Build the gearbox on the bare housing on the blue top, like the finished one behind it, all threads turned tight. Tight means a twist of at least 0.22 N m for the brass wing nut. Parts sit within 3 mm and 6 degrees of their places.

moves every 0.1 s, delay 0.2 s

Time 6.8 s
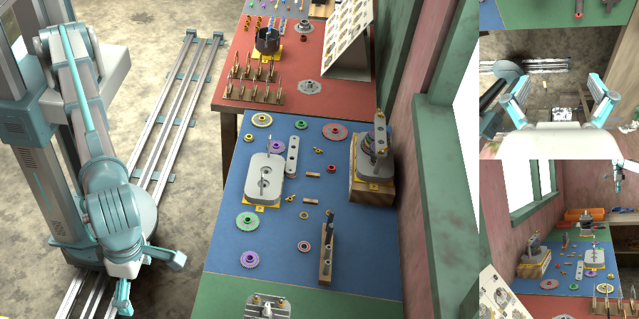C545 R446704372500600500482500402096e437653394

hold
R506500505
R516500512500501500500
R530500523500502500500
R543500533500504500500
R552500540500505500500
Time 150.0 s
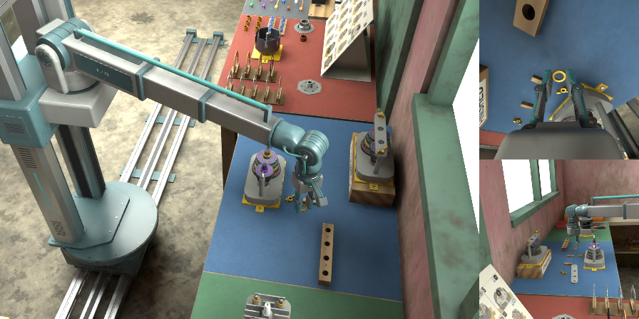C545 R540769474500600500406500465024e519711487

R464452530500494500500
R462456532500493501500
R461461533500494501500
R463473531501495501500
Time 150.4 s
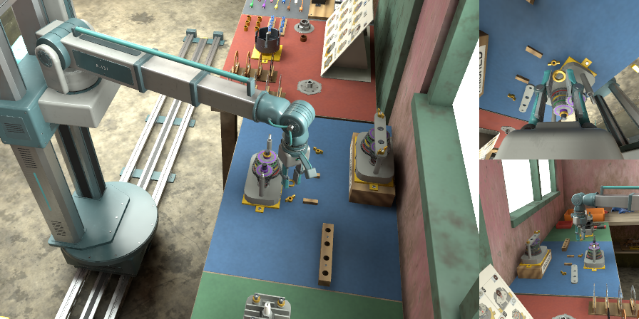C545 R530751483500600500409500459024e509695496

R467486527501496500500
R476503519501497500500
R485514512500498500500
R493517506
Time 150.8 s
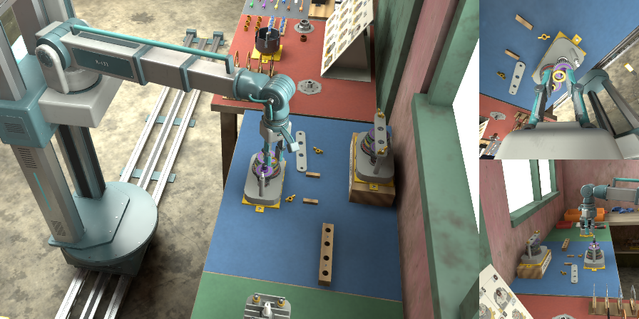C545 R518741493500600500412500453024e497687506

R497514503500499500500
hold
hold
hold
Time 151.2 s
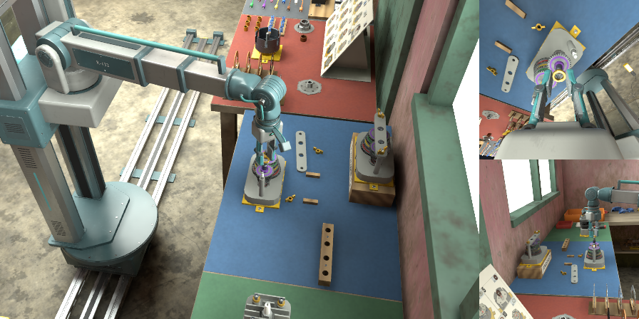C545 R514745497500600500412500452024e493690509

hold
R500504500
R500509500
R500511500
R500511500
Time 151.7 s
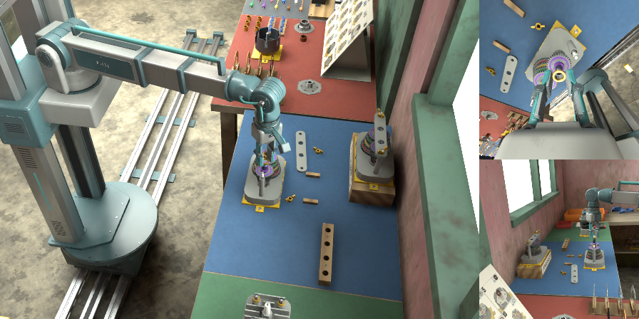C545 R514747497500600500413500451024e492691509

R500511500
R500512500
R500511500
R500508500
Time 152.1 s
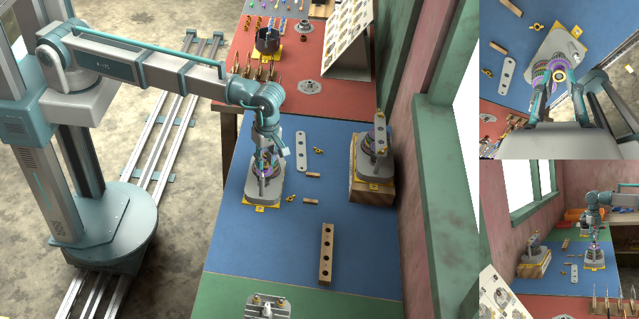C545 R514750497500600500413500451024e492694509

R500505500
R500504500
hold
hold
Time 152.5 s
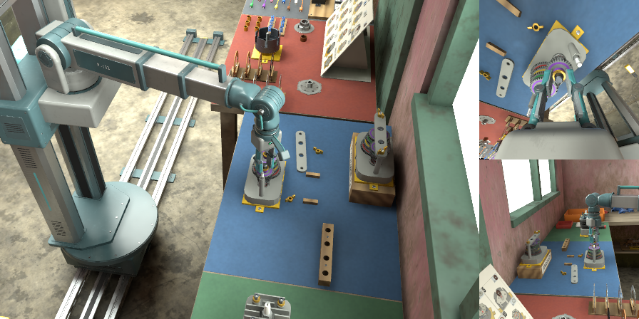C545 R514753497500600500413500451024e492697509

R500501500500500500511
hold
hold
R500499500
R500490500
